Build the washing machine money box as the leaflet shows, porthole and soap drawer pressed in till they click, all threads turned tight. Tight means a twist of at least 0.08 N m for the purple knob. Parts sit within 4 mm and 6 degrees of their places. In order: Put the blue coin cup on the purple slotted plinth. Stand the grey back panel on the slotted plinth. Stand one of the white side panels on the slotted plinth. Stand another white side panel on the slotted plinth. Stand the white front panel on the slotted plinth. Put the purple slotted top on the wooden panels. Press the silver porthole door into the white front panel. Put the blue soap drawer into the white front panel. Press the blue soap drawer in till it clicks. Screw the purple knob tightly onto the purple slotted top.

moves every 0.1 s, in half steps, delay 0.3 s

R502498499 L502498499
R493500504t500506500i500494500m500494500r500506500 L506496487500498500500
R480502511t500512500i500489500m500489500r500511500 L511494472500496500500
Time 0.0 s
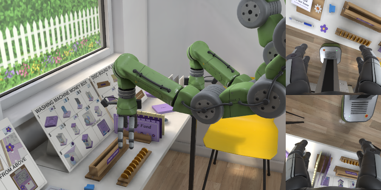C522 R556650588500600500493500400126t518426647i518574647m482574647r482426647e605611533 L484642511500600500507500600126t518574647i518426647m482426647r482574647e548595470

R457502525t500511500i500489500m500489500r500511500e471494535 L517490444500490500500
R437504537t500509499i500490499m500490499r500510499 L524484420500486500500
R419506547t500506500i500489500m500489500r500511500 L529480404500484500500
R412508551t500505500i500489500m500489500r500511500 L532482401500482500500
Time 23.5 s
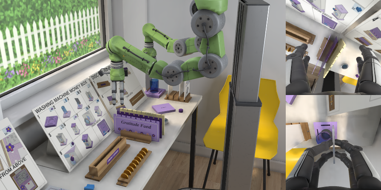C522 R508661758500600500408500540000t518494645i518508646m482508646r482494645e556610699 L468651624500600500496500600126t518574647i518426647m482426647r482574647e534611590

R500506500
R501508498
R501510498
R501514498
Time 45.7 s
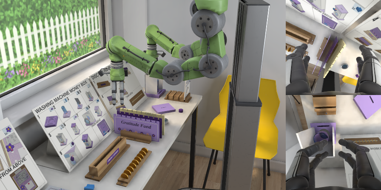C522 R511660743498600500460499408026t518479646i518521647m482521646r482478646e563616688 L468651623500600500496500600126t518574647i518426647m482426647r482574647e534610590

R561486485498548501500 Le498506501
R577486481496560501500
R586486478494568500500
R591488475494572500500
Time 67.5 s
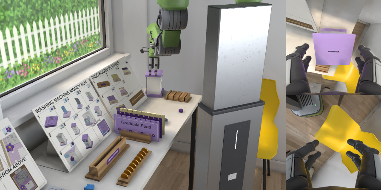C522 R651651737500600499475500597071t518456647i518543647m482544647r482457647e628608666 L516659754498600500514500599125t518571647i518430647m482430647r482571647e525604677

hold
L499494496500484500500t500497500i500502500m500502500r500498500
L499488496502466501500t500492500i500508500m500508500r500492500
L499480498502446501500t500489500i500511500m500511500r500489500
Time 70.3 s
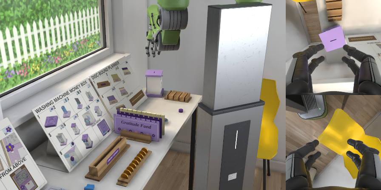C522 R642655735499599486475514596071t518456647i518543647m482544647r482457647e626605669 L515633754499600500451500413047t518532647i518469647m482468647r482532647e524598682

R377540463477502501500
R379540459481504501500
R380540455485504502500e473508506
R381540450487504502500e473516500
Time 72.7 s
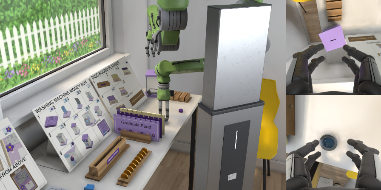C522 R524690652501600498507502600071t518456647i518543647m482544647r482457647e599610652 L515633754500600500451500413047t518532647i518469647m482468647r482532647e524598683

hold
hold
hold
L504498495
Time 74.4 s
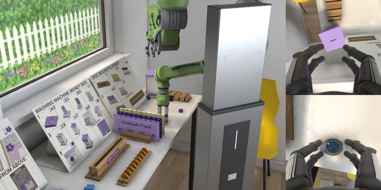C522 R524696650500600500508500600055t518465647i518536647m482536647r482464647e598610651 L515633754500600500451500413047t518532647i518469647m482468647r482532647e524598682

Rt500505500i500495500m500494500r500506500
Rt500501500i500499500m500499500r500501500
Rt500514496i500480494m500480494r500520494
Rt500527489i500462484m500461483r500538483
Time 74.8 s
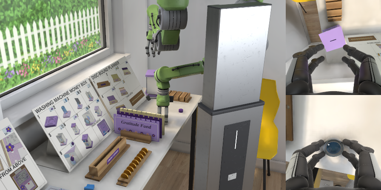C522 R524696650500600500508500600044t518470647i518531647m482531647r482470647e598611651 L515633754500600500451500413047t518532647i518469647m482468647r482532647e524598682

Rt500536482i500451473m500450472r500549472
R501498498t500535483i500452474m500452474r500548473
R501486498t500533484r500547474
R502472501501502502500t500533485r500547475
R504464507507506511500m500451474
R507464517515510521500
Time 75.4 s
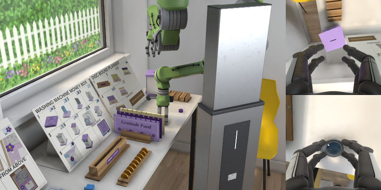C522 R524695650500600500508500600038t519474645i518529646m482529646r482473645e598610651 L515633754500600500451500413047t518532647i518469647m482468647r482532647e524598682

R511460541519512533500e583508502
R514458565521514542500e601518503
R515464588523512549500e610522504 Le499498502
R514472600524510551500
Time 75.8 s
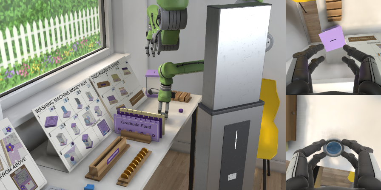C522 R524689653490599506513495599038t519474645i518529646m482529646r482473645e604609651 L515633754500600500451500413047t518532647i518469647m482468647r482532647e524598682

R513482608525506556500
R513490610524504558500
R513498608524500558500
R514500605523498557500 L501500496
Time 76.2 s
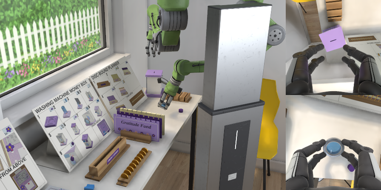C522 R526681675454586524525487596038t519474645i518529646m482529646r482473645e630614651 L515633754500600500451500413047t518532647i518469647m482468647r482532647e524598682

R514500592519498549500 L501508496
R513500581515498540500 L501518498
R513500575513498533500 L499524498
R514500579510498530500e492538485 L499538498e500516494
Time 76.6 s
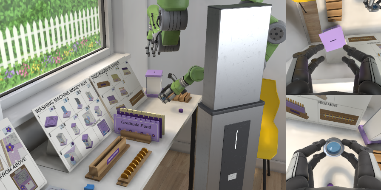C522 R527680694429562532529485594038t519474645i518529646m482529646r482473645e639617645 L516633754500600500451500413047t518532647i518469647m482468647r482532647e524598682

R513496581506496529500 L499558498
R513492588504492528500 L501572498
R516488599502490528500t499532485i501452473m501452474r501547475 L501578496
R520490606500490527500 L501574498
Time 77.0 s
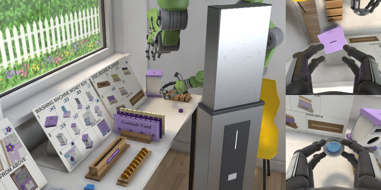C522 R530680712415540534531486594038t519474645i518529646m482529646r482473645e634627640 L515642754500600500451500413047t518532647i518469647m482468647r482532647e524603681

R520500608496488526500 L501560496
R517510603495488524500i501452474m501452474r501547475 L501540498
R512518585496488522500i501452474m501452474r501547475 L501530496
R506524562496490520500i501452474m501452474r501547475 L499526498
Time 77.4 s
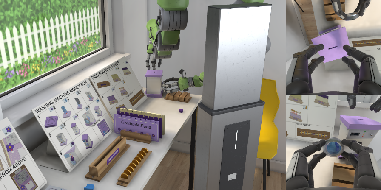C522 R533678730407524528526491596038t519474645i518528646m482529646r482473645e625633647 L515656754500600500451500413047t518532647i518469647m482468647r482532647e524608679

R504524543497494516500i501452473m501452474r501547475e477500589 L499526496e498500499
R501520532496496513500i501452473m501452474r501547475 L500532494r500499500
R499518523497496510500i501452474m501452474r501547475 Li500498500
R497512518i502452474m502452474r502547475 L498532493
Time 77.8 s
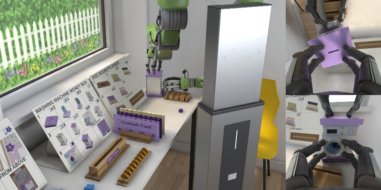C522 R535682747402508519519498598038t519474645i518528646m482529646r482473645e616634674 L516661755499600501451501413047t518532646i518469646m482468646r482533646e524609678

Ri502452473m502452474r502547475 Lt500500501i500498501r500498501
R496504505500500500500i502452473m502452474r502547475 Li500497501
R498502501i502452473m502452474r502547475 Li500500501m500502501
Rt498532485i502452473m502452474r502547475 Lt500495499i500506499m500508499r500492499
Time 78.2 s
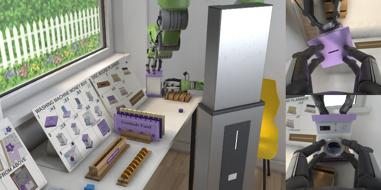C522 R535685750402504517517500598038t519474645i518528646m482529646r482473645e613632683 L516661755499600501451500413047t518532646i518469646m482468646r482534646e524608678

Ri502452474m502452474r502547476 Lt500491499i500512498m500513498r500487498
R498500501498500499500i502452473m502452474r502547475
R497502503i502452473m502452474r502546475 Li500507499m500507499
R496502505i502452473m502452474r502546475 Lt500496501i500498501m500498501r500500501
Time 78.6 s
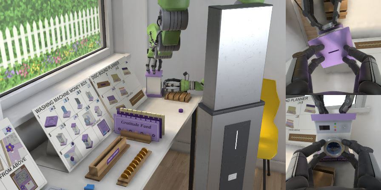C522 R535685751402504517517500598038t518474645i518528646m482529646r482473645e613632684 L516661755499600501451500413042t518532646i518473645m482473645r482530645e524608679

Ri502452473m502452474r502546475 Lt500498501i500494502m500495502r500504502
Ri502452473m502452474r502546475 Lt500499501i500493502m500493502r500506502
Ri502452473m502452474r502546475 Lt500499501i500493502m500492502
Ri502452474m502452474r502546476 Lt500499501i500492502r500507502
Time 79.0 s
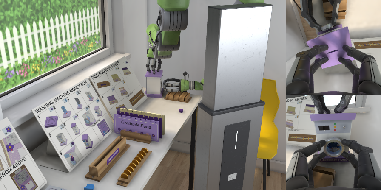C522 R535685751402504517517500598038t518474645i518528646m482529646r482473645e613632685 L515661754499600499451499413035t518530645i518479644m482479644r482522645e524608679

R496502501i502452474m502452474r502546476 Lt500500501m500492502
R491502503501500502500i502452473m502452474r502546475 Li500493502
R488500505i502452473m502452474r502546475 Lr500507501
R488500505501500504500i502452474m502452474r502546476 Li500494501
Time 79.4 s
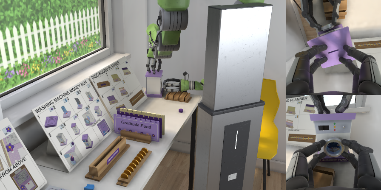C522 R535685751402504517517500598038t518474645i518528646m482529646r482473645e613632685 L515661754499600500451500413039t519531645i518477645m482476645r482524645e524608679

R489502503i502452474m502452474r502546476e488482526
R489500503i502452474m502452474r502546476e489484524
R489500503i502452474m502452474r502546476e492490514
R489502503i502452474m502452474r502546476e493494508
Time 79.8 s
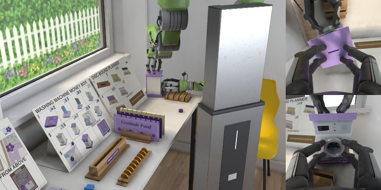C522 R533685751402501517517500598038t518474645i518528646m482529646r482473645e611631688 L516661755499600500451500413041t519532646i518475645m482475645r482526645e524608679

R489502503i502452474m502452474r502546476e493494510
R486500504i502452474m502452474r502546476e492492512 Li500495501m500495501
R484500504t500532486i502452474m502452474r502546476e490492514
R480500504i502452474m502452474r502546476e487488517
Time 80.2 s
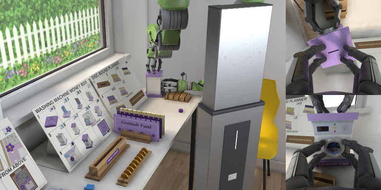C522 R531685752402501517517500598038t518474645i518528646m482529646r482473645e609628692 L515661755499600500451500413042t519532645i518474645m482475645r482527645e524608679

R479500506i502452474m502452474r502546476e487488515
Rt499533485i500453475r500547475e490492512
R484498504
R493498504e503506489
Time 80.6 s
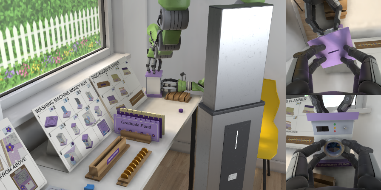C522 R530685752402501517517500598038t519474645i518528645m482528646r482473645e608626694 L516661755499600500450500413043t518532646i518473645m482473645r482528645e524608679

R499498502e507510485
R504500501e508510486
R506500500e508508488
Re506504493
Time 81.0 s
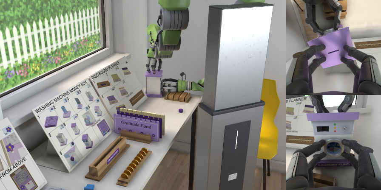C522 R530685752401501517517500599038t519474645i518528646m482529646r482473645e608627692 L516661755499600500450500413044t518532646i518472645m482473645r482528645e524608679

hold
hold
Rt500526490i500462484m500462484r500538484
R506500500t500509498i500486497m500486497r500514497
Rt500499500i500500501m500500501r500500501
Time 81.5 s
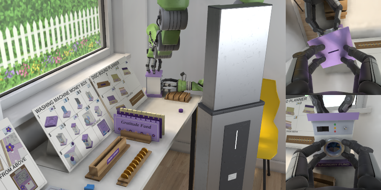C522 R530685752401501517517500599038t519474645i518528646m482529646r482473646e609628691 L515661755500600500451500413044t519532645i518472645m482472645r482528645e524608679

R508500500t500499500i500501500m500501500r500499500
R513500500t500499499i500501499m500501499r500499499
R520500498t500499500i500501499m500501499r500499499
R521502498t500494500i500505500m500505500r500495500
R518502497t499493500i500506500r500493500
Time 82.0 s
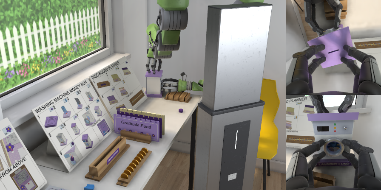C522 R531685752402501517517500598043t519471646i518531647m482531647r482470647e610628691 L516661755499600500451500413044t519532645i518472645m482472645r482528645e524608679

R509500498500498500500t499494500
R502502499t500497501i500503500m500502500r500497500
R499502502t500498501
hold
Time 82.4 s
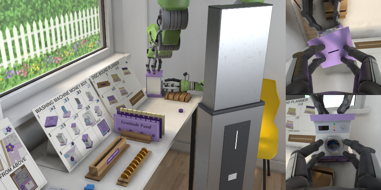C522 R535685751402501517517500598051t519467646i518534646m482535647r482466646e612630688 L516661755499600500451500413044t519532645i518472645m482472645r482528645e524608679

R500500500t500503500i500497500m500497500r500503500 L500528492
R510498495499500496500t500505500i500495500m500495500r500505500 L500514492
R524494489498500493500t500505500 L500498492
R544488473498500487500t500505500i500496500m500495500r500505500 L498484491502500501500
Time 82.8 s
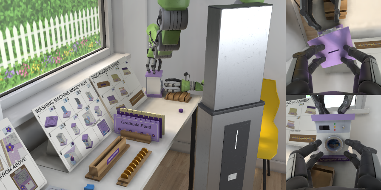C522 R536685751401501517517500599057t519463646i518537646m482536647r482464646e612630689 L516661755499600500451500413044t519532645i518472645m482472645r482528645e524608679

R560480460497500482500t500505500i500496500m500495500r500504500 L496474486505502504500
R578474450497500476500t500505500i500496500m500495500r500505500 L483470466506502508500t500501501i500498501m500497501r500502501
R585472448497500474500t500505500i500496500m500495500r500504500 L469478443507502511500
R585474446495500474500t500505500i500496500m500495500r500504500 L454482425507500511500t500501500
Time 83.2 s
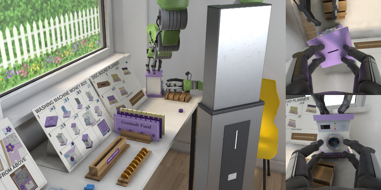C522 R540684749402507516516501599047t519469647i518532646m482532647r482468646e616633679 L515660754499600500451500413045t519531646i518470646m482470646r482530646e524609678

R583478448495500475500t500505500i500496500m500495500r500504500 L443486412505500510500
R575482454495498475500t500505500i500496500m500495500r500504500 L437488406504502507500
R564484461496498480500t500505500i500496500m500495500r500504500 L438488402502502507500
R548488473496498484500t500505500i500496500m500495500r500504500 L438488400500500506500
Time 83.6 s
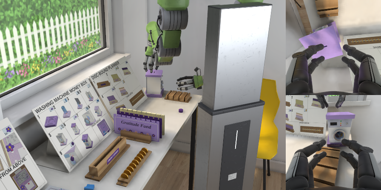C522 R557679739405525517517500598036t519475646i518528646m482526647r482473646e622634658 L510655745493600506450501414048t519532647i518468647m482468647r482532647e524616668

R531492480498498491500t500505500i500496500m500495500r500504500e498498491 L440488400500500506500e494508423
R516498488499498496500t500505500i500496500m500495500r500504500 L443490399
Rt500505500i500496500m500495500r500504500 L443492399499500504500
Rt500505500i500496500m500495500r500504500 L441494399499500504500
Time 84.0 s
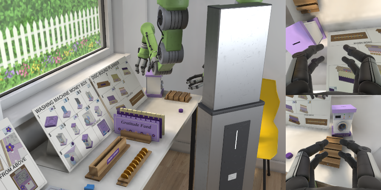C522 R571676731409539516518500598025t519482646i518523646m482520647r482478646e622631647 L497652725488599509449502414048t519532647i518468647m482468647r482532647e522623651

Rt500505500i500496500m500495500r500504500 L443492399
Rt500505500i500496500m500495500r500504500 L443492397499500502500
Rt500505500i500496500m500495500r500504500 L443494397
R501498498t500505500i500496500m500495500r500504500 L443494397
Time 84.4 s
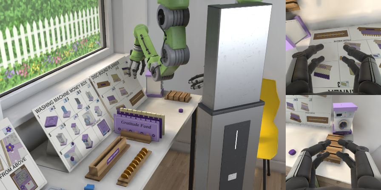C522 R573676730410541515517500599014t519488646i518518646m482514647r482483646e622631646 L485650705486598511448502414048t519532647i518468647m482468647r482532647e522624636

Ri500496500m500495500r500504500 L445494398
Ri500496500m500495500r500504500 L445494398499500502500
Ri500496500m500497500r500504500 L446496396
Ri500496500r500504500 L444494395498498501500
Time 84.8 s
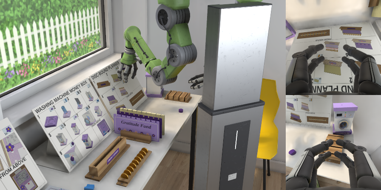C522 R573676730410541515517500599002t519495647i518513646m482508647r482488646e622631646 L473648682485598511448502415048t519532647i518468647m482468647r482532647e525624622

Ri500496500r500505500 L443494397
Ri500495500r500505500 L443494397496500499500
Ri500495500 L443494397496500499500
Rt500505498i500493497m500492496r500507497 L443492397496498499500
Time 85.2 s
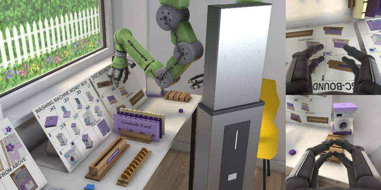C522 R573676730410541515517500599000t519496647i518510646m482505647r482491647e622631646 L463647664485598512448502415048t519532647i518468647m482468647r482532647e527624617

Rt500505498i500495497m500493497r500505497 L441490399496498499500
Rt500504498 L441488399495500496500
Rt500504498m500493497r500506497 L441488399495500496500
L441486399495498496500
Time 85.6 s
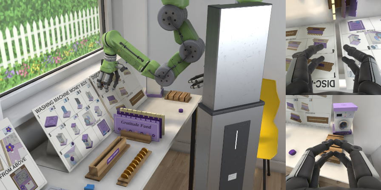C522 R573676730410541515517500599000t519495647i518508647m482506647r482493647e622631646 L452646643486598511448502414048t519532647i518468647m482468647r482532647e525621616

L441484399495498496500
Rm500494497r500505498 L443482399493498494500
L443480399493498494500
L443476399493498494500
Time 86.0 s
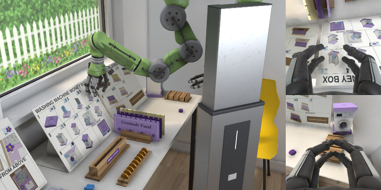C522 R573676730410541515517500599000t519496647i518508647m482505647r482493647e622631646 L438643620490599508449502414048t519532647i518468647m482468647r482532647e512613614

L447474398493498494500
Ri500496498m500495498 L452472402493498494500
Rt500503498 L460474411493498494500
L471478431493498496500
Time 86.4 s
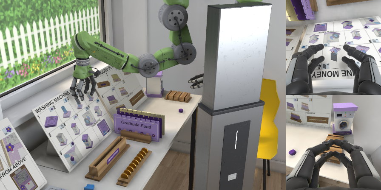C522 R573676730410541515517500599000t519496647i518508647m482505647r482493647e622631646 L428640602494600505450502414048t519532647i518468647m482468647r482532647e502607610

L483484453
Rr500504498 L494490477498500499500
Rt500502499 L500494492
hold
